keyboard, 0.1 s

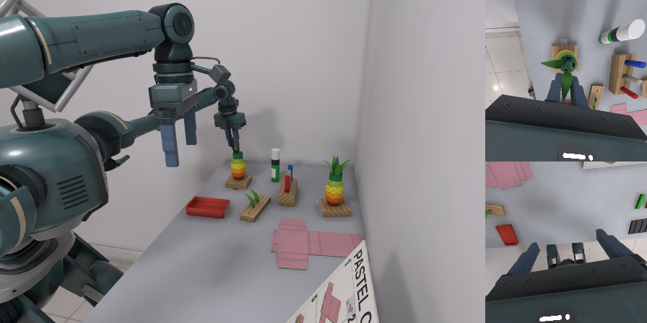R -116 177 547, 0 100 0, -11 0 -99, 110. L -44 354 1138, 11 98 15, 85 -2 -52, 18. Base. Camera 535, -1 35 94, 100 3 0

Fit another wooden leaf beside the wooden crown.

L> f4 x18
